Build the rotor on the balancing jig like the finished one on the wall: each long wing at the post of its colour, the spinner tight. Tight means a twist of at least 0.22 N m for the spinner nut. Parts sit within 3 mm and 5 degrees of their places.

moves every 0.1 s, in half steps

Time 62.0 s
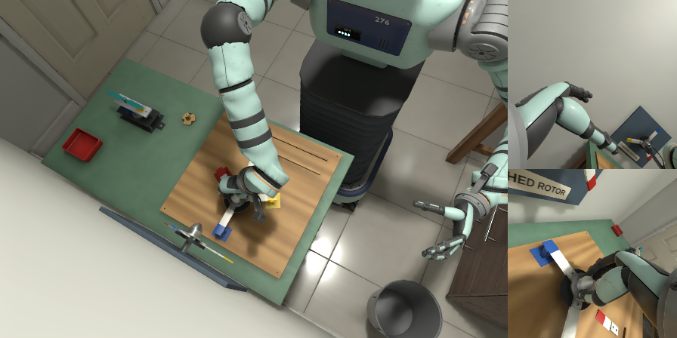C567 R463701313500600500407500536021t513521604i521554605m506554605e474612363 L564670284401488500498512599081t513510603i518411604m503411605e652697363

R500498500500550500500e548524478
R500496500500524500500
hold
hold
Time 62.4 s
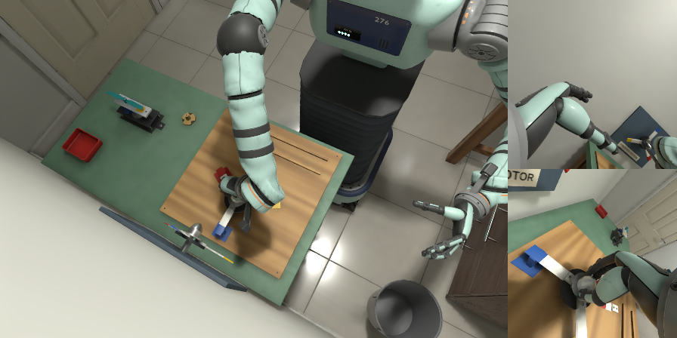C567 R464701313501600500418500557021t514521604i521554605m506554605e480614361 L564670284401488500499512599081t513510603i518411604m503411605e652697363

hold
R500496500498502501500t502512497i499495499m499494498
R500496500498504501500t500502500i500499500m500499500e508504498
R500496500500504500500t500499500i500501500m500501500e510506497
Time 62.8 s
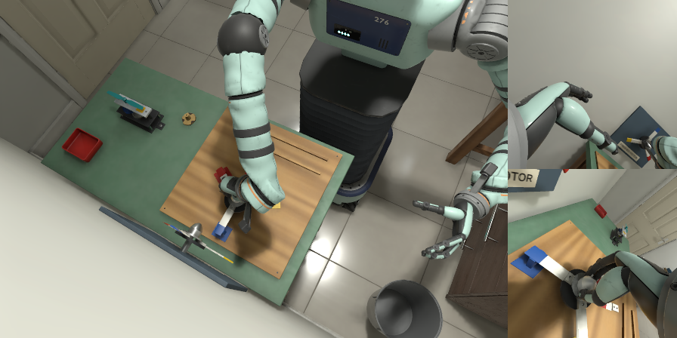C567 R464701313500600500419500558022t513521604i521555605m505555606e480614361 L564670284401488500499512599081t513510603i518411604m503411605e652697363

Rt501499500i500501500m501501500e510506497
R499498503500480500500t501498500i500502500m500501500e489496504
R499498503500450500500t501497500i500502500m500501500e460486515
R499498503499424498500m500501499
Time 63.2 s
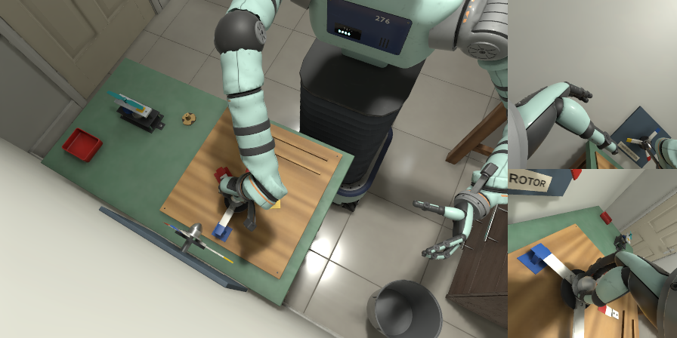C567 R464701313500600501410500543026t514519604i521557605m505557606e477613362 L564670284401488500499512599081t513510603i518411604m503411605e651697363

R498498501499406498500
R499496503499396498500t499500500m500502500
R502496503499394498500m500502500e411490547
R501498502497396499500t499501500i499501500e386520559
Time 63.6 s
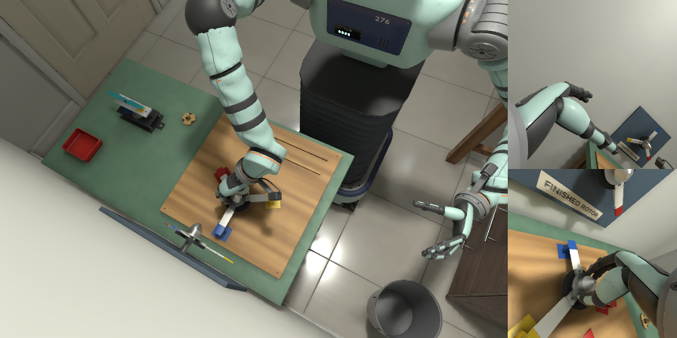C567 R464701313500600501405501468029t513517604i521558605m505559605e463606370 L564670284401488500499512599081t513510603i518411604m503411605e651697363

R497498502497396499500
R497498502499396498500t500501500
R499496503499396498500t500501500
R499498503499396498500e448512553
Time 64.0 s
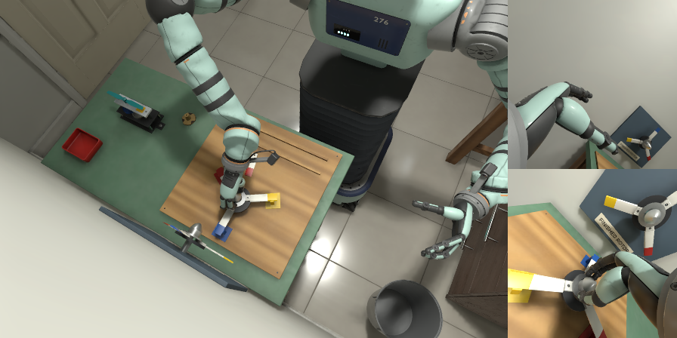C567 R464701312500600501457501410029t513518604i520559605m506560605e444610384 L564670284401488500499512599081t513510603i518411604m503411605e652697363

R498500504499400498500e480492529
R498500504499422498500e513474499
R498498501498446497500
R497496499499458498500
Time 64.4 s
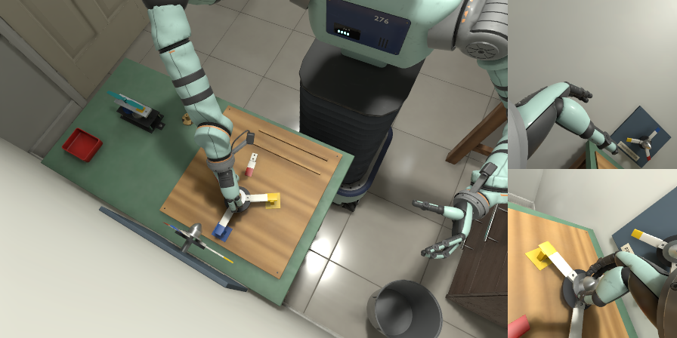C567 R464701313500600500517500401028t513519604i520559605m505559605e445605385 L564670285401488500498512599081t513510603i518411604m503411605e651697363

R496494498497462499500e548476467
R499494498498460501500e509506488
R500498504500438500500
R500498504502412499500t499502500e494538483
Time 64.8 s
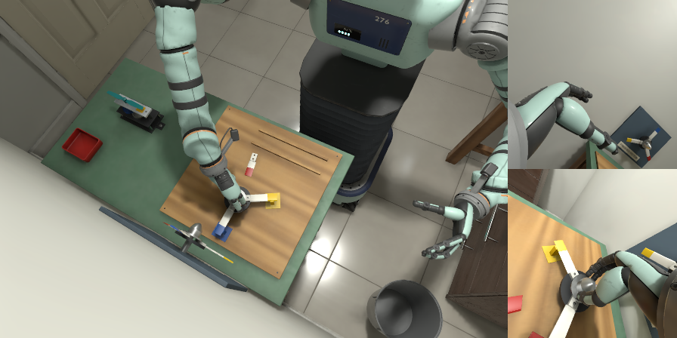C567 R464701312500600499552499415029t513518605i520559605m505559605e451603381 L564670284401488500498512599081t513510603i518411604m503411605e651697363

R501498502502400499500t499503500e481566484
R498500501500396500500e478584483
R497498502500394500500e490594476
R497498502500398500500
